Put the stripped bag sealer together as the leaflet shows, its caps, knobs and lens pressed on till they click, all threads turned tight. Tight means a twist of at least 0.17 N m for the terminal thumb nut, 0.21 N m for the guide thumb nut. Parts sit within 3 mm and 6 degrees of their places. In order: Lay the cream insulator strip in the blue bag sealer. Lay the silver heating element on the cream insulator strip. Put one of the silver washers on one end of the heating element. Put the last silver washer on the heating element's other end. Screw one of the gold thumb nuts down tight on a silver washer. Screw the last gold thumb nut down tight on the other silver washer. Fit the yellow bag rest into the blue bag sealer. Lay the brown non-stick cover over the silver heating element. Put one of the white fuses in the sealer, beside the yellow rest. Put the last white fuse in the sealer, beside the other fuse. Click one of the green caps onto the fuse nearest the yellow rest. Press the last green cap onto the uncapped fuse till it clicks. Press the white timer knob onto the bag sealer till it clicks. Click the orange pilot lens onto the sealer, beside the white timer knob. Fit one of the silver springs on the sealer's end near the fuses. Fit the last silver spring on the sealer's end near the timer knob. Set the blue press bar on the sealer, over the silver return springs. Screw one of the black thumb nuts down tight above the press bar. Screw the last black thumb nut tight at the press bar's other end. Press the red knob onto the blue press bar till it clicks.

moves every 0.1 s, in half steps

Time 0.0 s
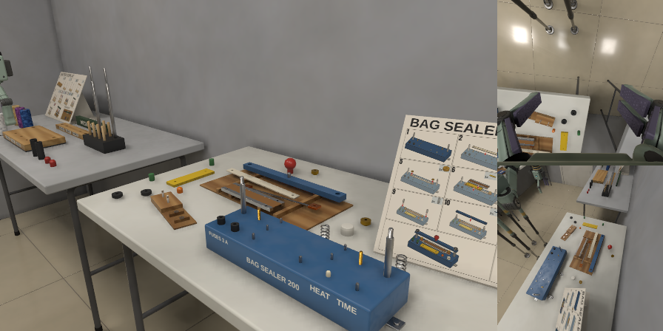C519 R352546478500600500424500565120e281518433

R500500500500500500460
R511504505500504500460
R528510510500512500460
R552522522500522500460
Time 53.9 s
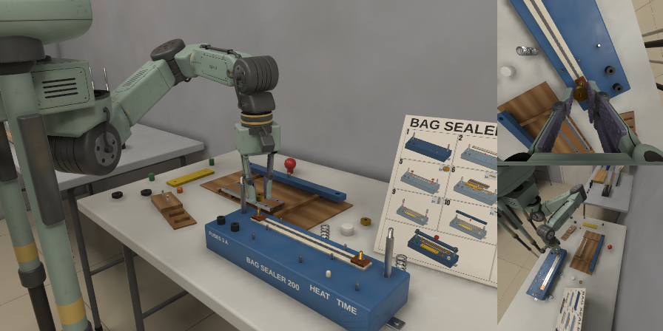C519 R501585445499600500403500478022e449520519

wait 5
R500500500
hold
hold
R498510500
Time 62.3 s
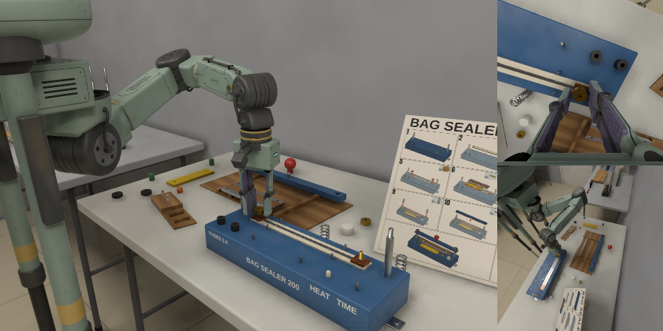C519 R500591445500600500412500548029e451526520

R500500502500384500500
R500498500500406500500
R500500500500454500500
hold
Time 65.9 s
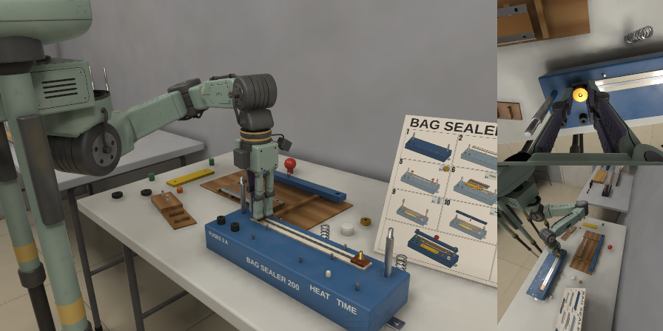C519 R500592444500600500546500411022e456545522

R502498502500616500500e498490500
R502498500500620500500e500496500
R502498500500616500500
R502498500500618500500e508530500
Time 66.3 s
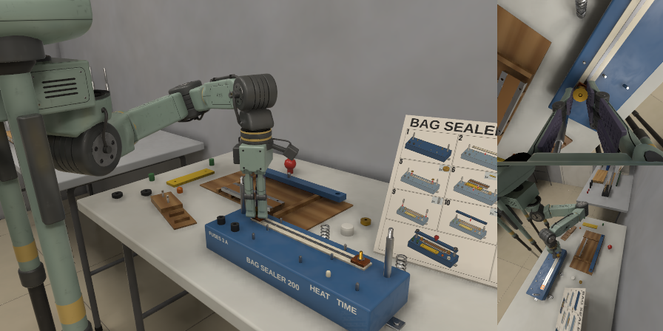C519 R500592445500600500465500406022e457547522

R502498500500616500500
R500498500500592500500e504522501
R500498500498550500500
hold
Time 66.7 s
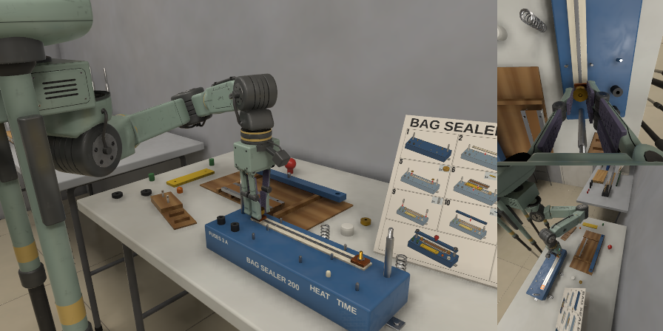C519 R500592445500600500423500436022e458551522

R500498498500502500500
hold
hold
R500498500500500500510
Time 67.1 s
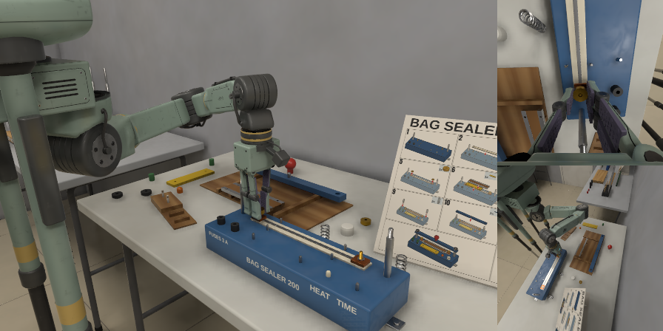C519 R500592445500600500422500437022e458551522

R500498500500500500507
hold
hold
R500500500500474500500e489462504
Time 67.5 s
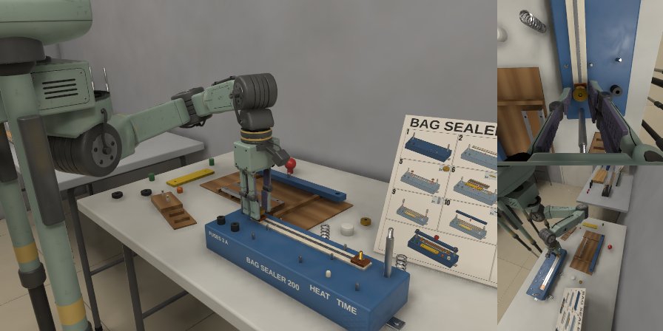C519 R500592445500600500422500437029e458551522

R500500500500430500500e483440504
R500498500500396498500e483442502
R500500500498384500500e485460501
R500500500498382500500
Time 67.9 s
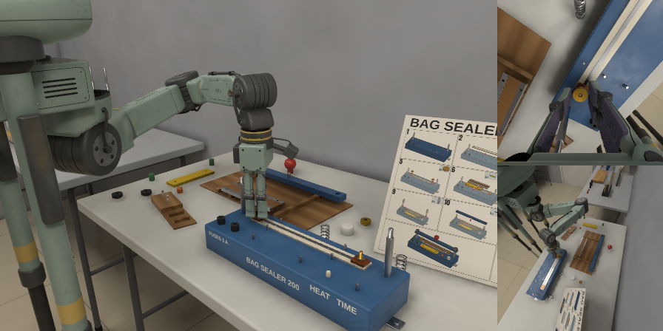C519 R500592445500600500483500401029e455540522

R500500500500382500500e488460497
R500498500500382500500
R500500500500384500500
R500500500500384500500
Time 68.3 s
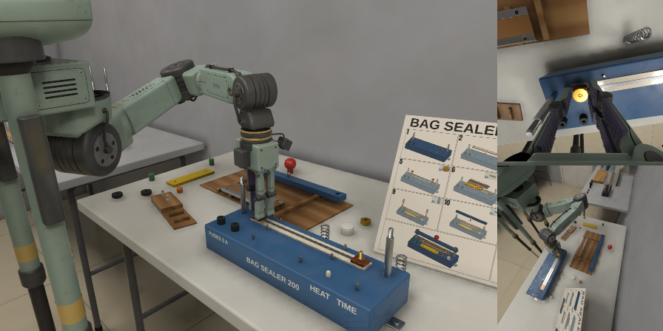C519 R500592445500600500562500422029e453533522

R500500500500382500500
R500498500500384500500
R500500500500384500500e487458493
R500500500500384500500e491468494
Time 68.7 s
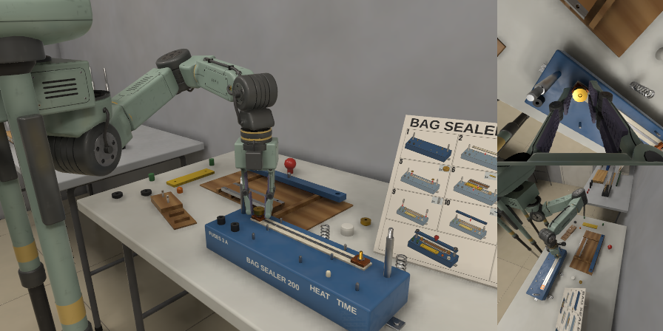C519 R500592445500600500600500493029e451526520

R500500500500382500500e497500503
R500500500498384500500
R500500500500384500500e500502502
R500500500500382500500e502502498
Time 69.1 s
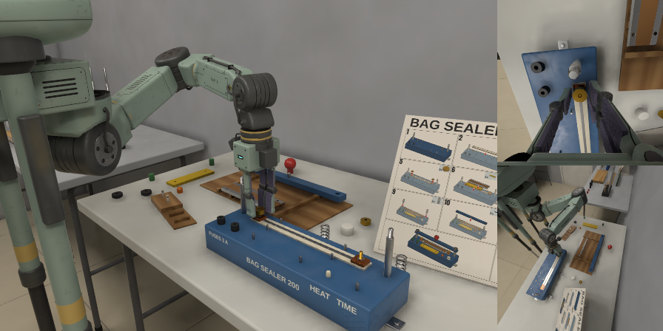C519 R500592445500600500572500569029e451525520

R500500500500382500500e502508502
R500500500500384500500e502508502
R500500500500384500500
R500500500500384500500e502502498
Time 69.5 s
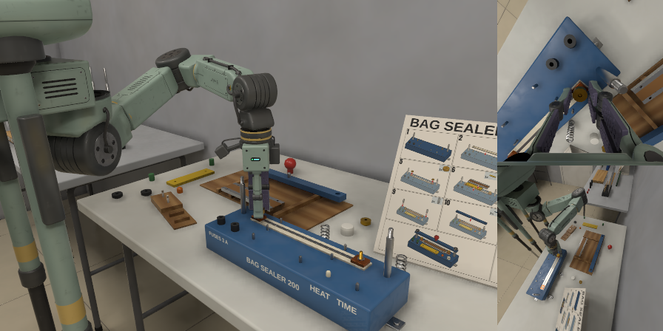C519 R500592445500600500498500600029e451526520

R500500500500382500500
R500500500500384500500e502506502
R500500500500382500500e500500500
R500500500500382500500e500502500
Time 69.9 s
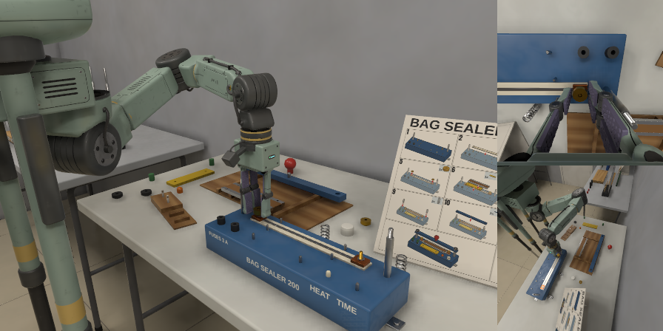C519 R500592445500600500425500566029e451526520

R500500500500382500500e500500500
R500500500500382500500
R500500500500384500500
R500500500500406500500
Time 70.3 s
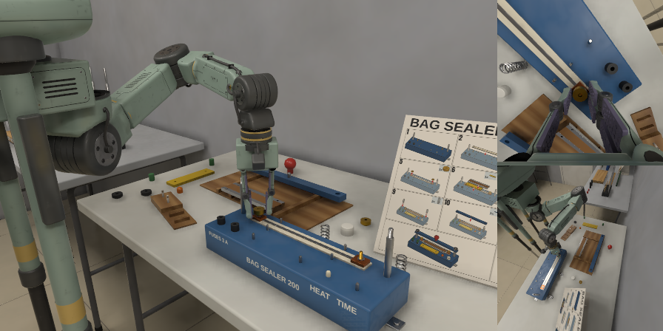C519 R500592445500600500401500489029e451523520

R500498500500450500500
hold
hold
R500500500500502500484
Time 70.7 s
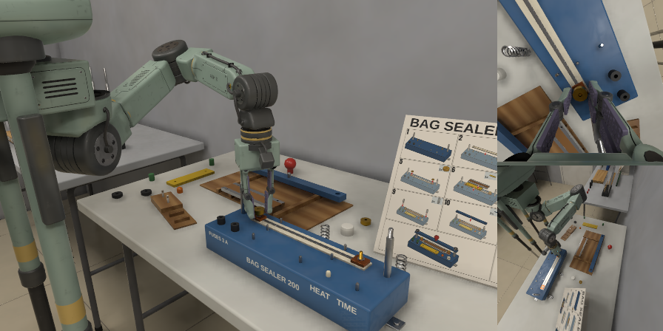C519 R500591445500600500403500477029e450521519

hold
hold
hold
hold
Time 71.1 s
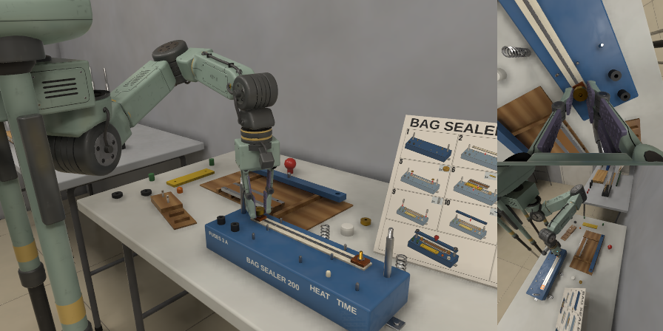C519 R500592445500600500402500478023e450521519

hold
hold
hold
R500500500500524500500
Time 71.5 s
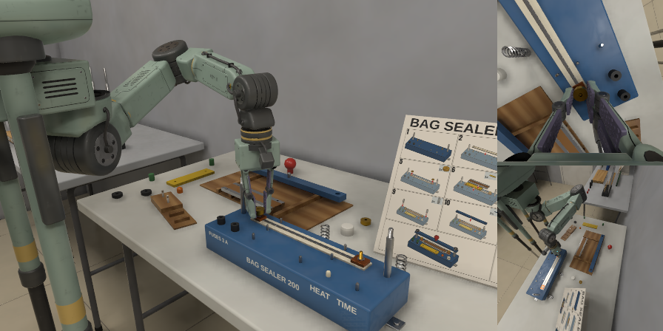C519 R500592445500600500402500479022e450521519

R500500500500568500500e504524509
R498500500500602500500
R498500500500618500500e512544511
R498500500500618500500
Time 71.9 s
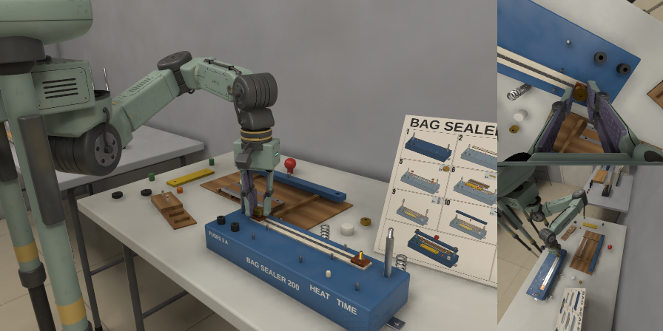C519 R500592445500600500408500539022e452528521

R498500500500616500500e510542508
R500500502500616500500
R500500502500616500500e507536506
R500500502500618500500
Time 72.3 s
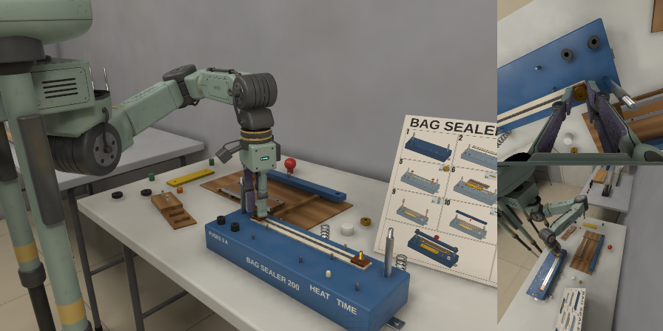C519 R500592444500600500476500597022e454536522

R500500502500616500500
R500500502500616500500e510536500
R500500502500616500500
R500500502500620500500e502516502
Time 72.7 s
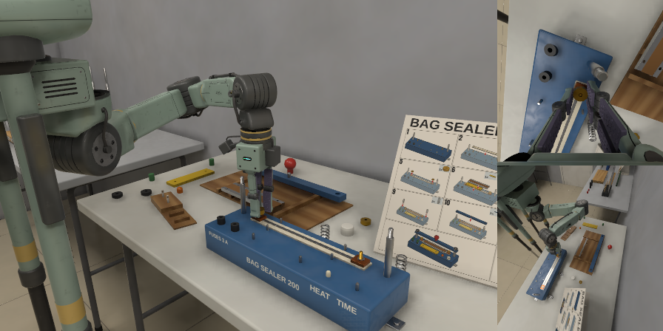C519 R500592444500600500547500588022e456544522

R500500502500616500500e498494500
R500500502500616500500
R500500502500618500500e504516499
R500500502500618500500e498492500
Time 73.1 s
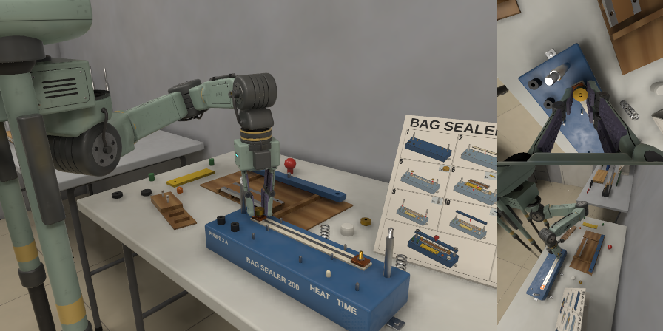C519 R500592444500600500599500515022e456546522

R502500502500616500500e498492500
R502500502500618500500e502506498
R502500502500616500500e498492500
R500500500500618498500e498492500
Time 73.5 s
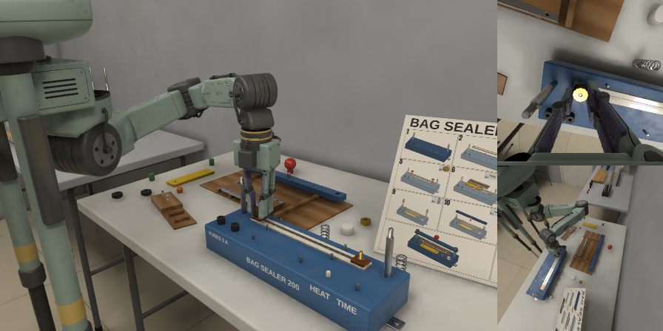C519 R500592445500600500578500437022e456545522

R500500500500618498500e502506498
R500500500500618500500e498494502
R500500500500616500500e498496502
R500500500500618500500e500506502
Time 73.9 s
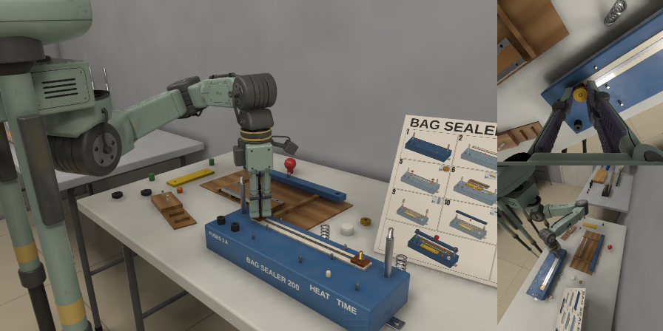C519 R500592445500600500506500400022e456544522

R500500500500616500500e498496502
R500500500500618500500e500494498
R500500500500620500500
R500500500500594500500e506524499
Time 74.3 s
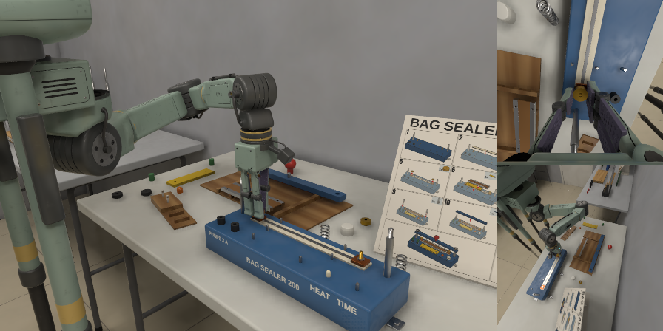C519 R500592445500600500438500421022e456546522

R500500500500550500500
hold
hold
hold
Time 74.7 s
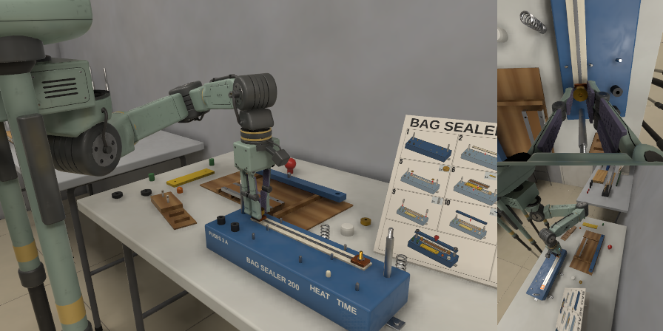C519 R500592445500600500422500437022e457547522

R500500500500500500510
R500500500500500500507
hold
hold
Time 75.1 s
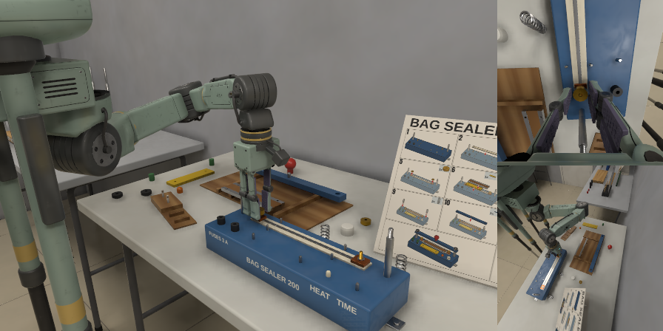C519 R500592445500600500422500437029e457547522

R500500500500474500500
R500498500500430500500e494476501
R500498500500396500500
R500500500500386500500e490462500
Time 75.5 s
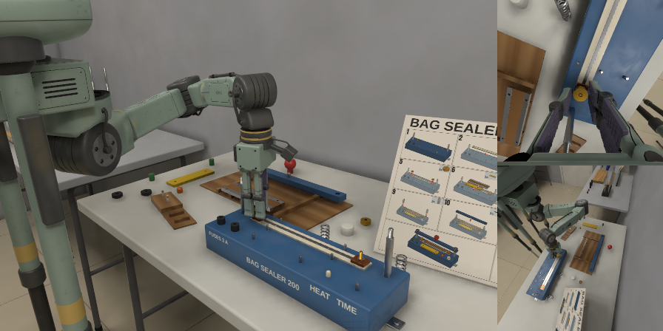C519 R500592445500600500464500407029e456543522

R500500500500384500500
R500500502500382500500e488462499
R500500500500382500500
R498500500500382500500e488462497
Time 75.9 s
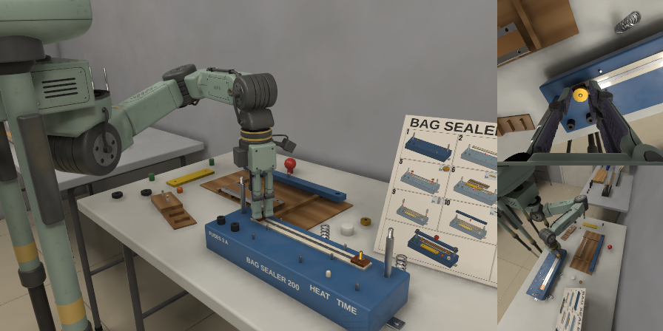C519 R500592445500600500534500406029e454536522

R500500500500382500500e487456495
R500500502500382500500
R500498500498384500500e485458493
R500500500498382500500e489472495
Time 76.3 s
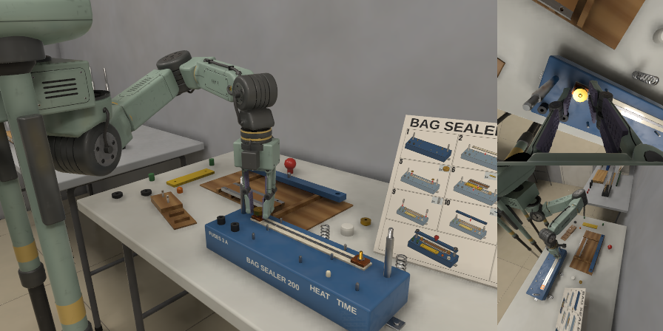C519 R500592445500600500596500472029e451527521

R500500500500384500500e498492498
R500500500500382500500
R500500500500382500500e502504500
R500500500500382500500
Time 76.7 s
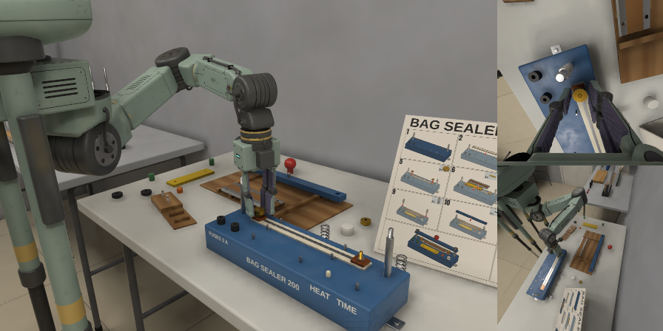C519 R500592445500600500585500552029e451525520

R500500498500382500500e502506502
R500500500500382500500
R500500500500384500500e503512503
R500500500500382500500
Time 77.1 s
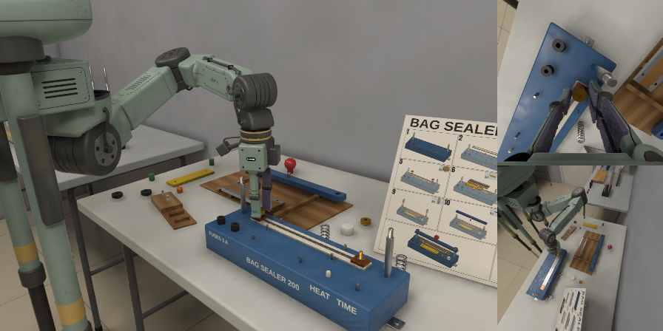C519 R500592445500600500519500598029e451526520

R500500498500382500500e502502500
R500500500500382500500e500502500
R500500500500384500500
R500500502500384500500e500504502
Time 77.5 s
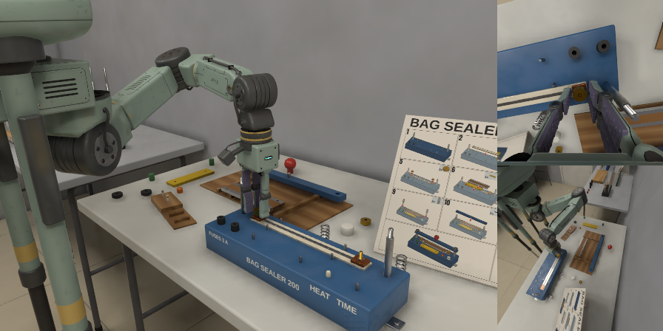C519 R500592445500600500439500580029e451525520

R500498500500382500500
R500500500500384500500e502506502
R500500500500384500500e500500500
R500500500500382500500
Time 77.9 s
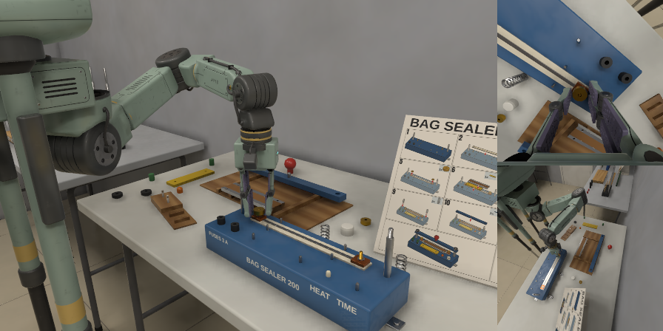C519 R500592445500600500400500509029e451526520

R500500500500406500500
R500500500500454500500
R500500500500488500500
hold
